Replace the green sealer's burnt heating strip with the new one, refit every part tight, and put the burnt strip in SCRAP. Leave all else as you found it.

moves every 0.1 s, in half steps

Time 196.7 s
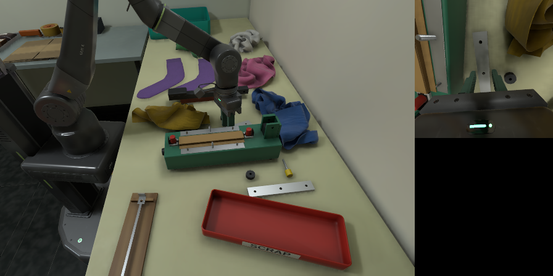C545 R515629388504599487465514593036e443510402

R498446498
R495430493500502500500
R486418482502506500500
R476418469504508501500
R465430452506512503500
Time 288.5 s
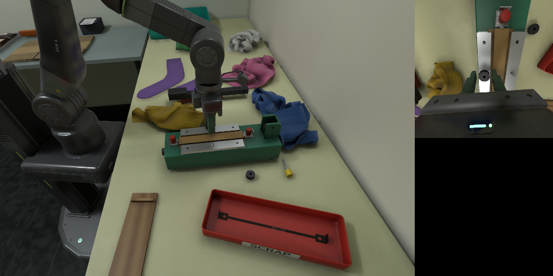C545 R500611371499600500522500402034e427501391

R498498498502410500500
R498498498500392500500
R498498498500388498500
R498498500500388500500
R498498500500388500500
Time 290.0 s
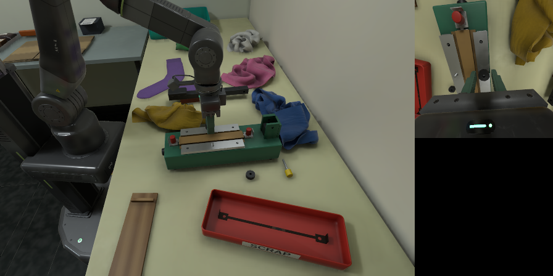C545 R500611370500600500479500598034e426500391

R498498500500388500500
R498498500500388500500
R498500500500388500500
R498500500500388500500
R498498500500388500500
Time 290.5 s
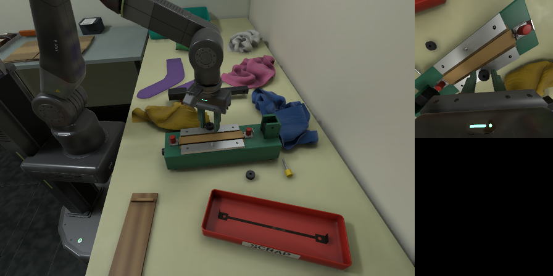C545 R500611370500600500405500530034e426501391

R498498500500386500500
R500498500500386500500
R500498500500388500500
R498498500500388498500
R498500500500396498466
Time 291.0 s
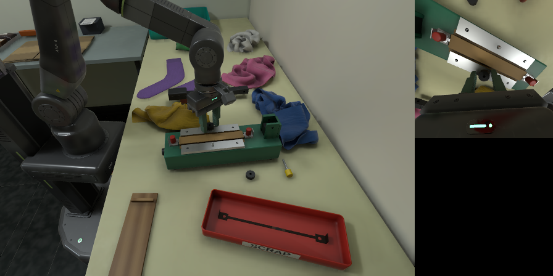C545 R500611370500600500426500432034e426501391

R498498500500434500500
hold
hold
hold
R498500500
R498500500500508500500
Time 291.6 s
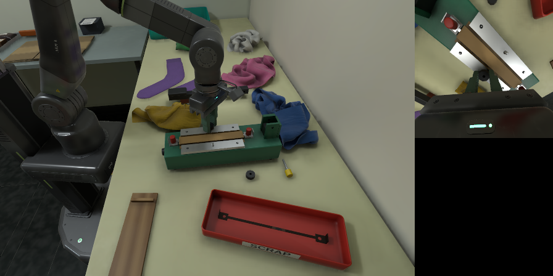C545 R500611370500600500441500419023e426501391

R498500500500546500500
R498500500500588500500
R498500500500608500500
R498500500500612500500
R498500500500612500500
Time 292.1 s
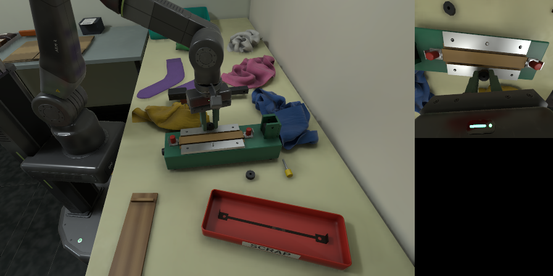C545 R500611370500600500402500482023e426501391

R498500500500612500500
R500500500500614500500
R500500500500614500500
R500500500500612500500
R500500500500612500500
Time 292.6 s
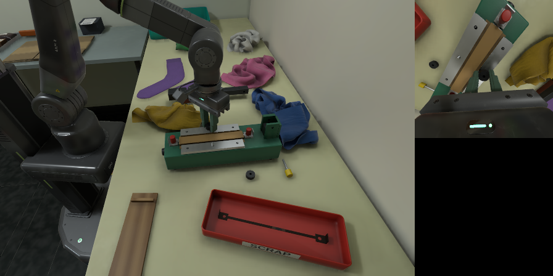C545 R500611370500600500436500577023e426500391

R500500500498612500500
R500500500500612500500
R500500500500612500500
R500500500500612500500
R500500500500612500500
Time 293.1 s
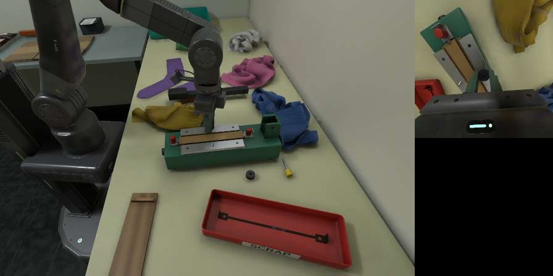C545 R500611370500600500536500593023e426500391

R500500500500612500500
R500500498500612500500
R500500498500614500500
R500500498500614500500
R500500498500612500500
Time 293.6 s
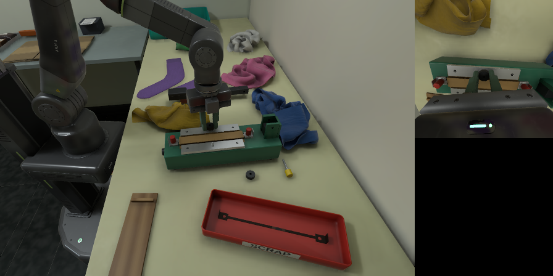C545 R500611370500600500599500514023e426501391

R500500498500612500500
R500500498500612500500
R498500498500612500500
R498500498500612500500
R498500498500612500500
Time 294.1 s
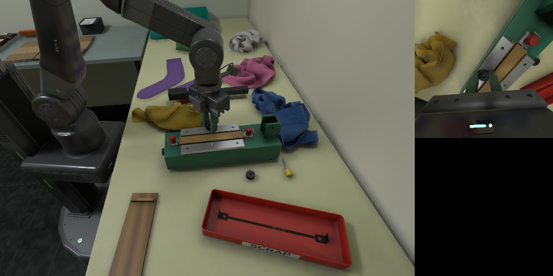C545 R500611370500600500562500421023e426501391

R498500498500606500500
R498500498500566500500
R498500500500524500500
hold
hold
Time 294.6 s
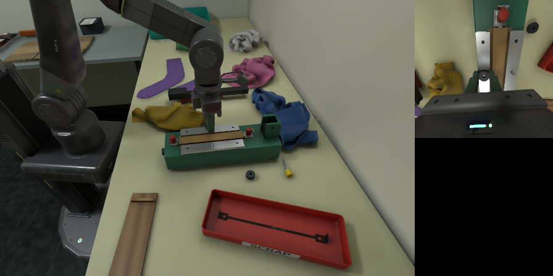C545 R500611370500600500515500401023e426501391

R498500498500498500511
hold
hold
hold
R498498500500492500500
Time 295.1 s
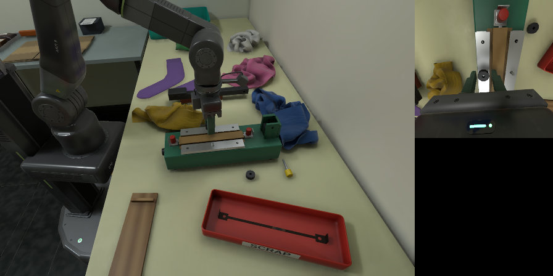C545 R500611370500600500516500401034e426501391

R498498502500454500500
R498498502500412500500
R498498500500392500500
R498498500500388500500
R500498500500388500500
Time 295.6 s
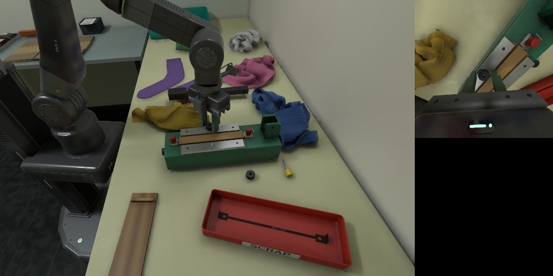C545 R500611370499600500580500439034e426501391

R500500500500388500500
R498500500500388500500
R498498500500386500500
R498498500500386500500
R498498500502388500500
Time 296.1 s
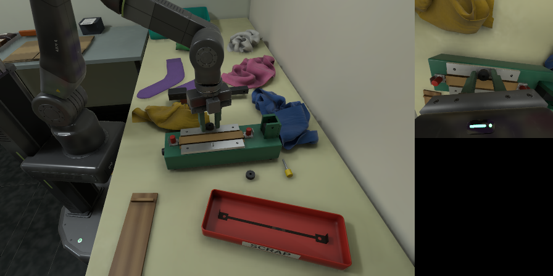C545 R500611370500600499592500540034e426501391

R498498500502388500500
R498498500500388500500
R498500500500388500500
R498500500500388500500
R498498500500388500500
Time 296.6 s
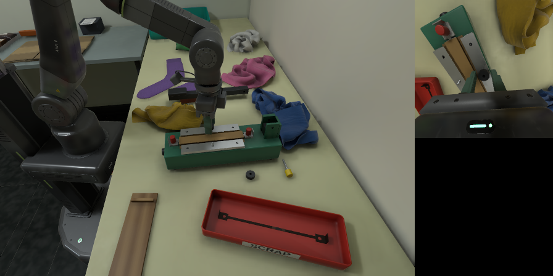C545 R500611370500600500510500599034e426501391

R498498500500388500500
R498498500500388500500
R498500500500388500500
R498498500500388500500
R498498500500386500500
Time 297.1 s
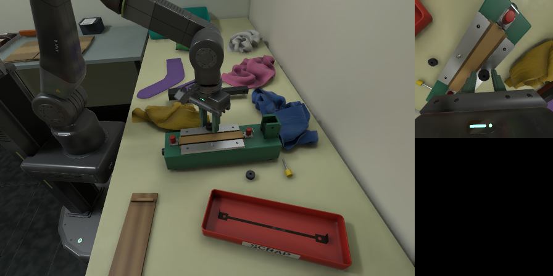C545 R500611370500600500419500558034e427501391

R498498500500386498500
R498500500500388500500
R498498500500388500500
R498498500502388500500
R498498500500388500500
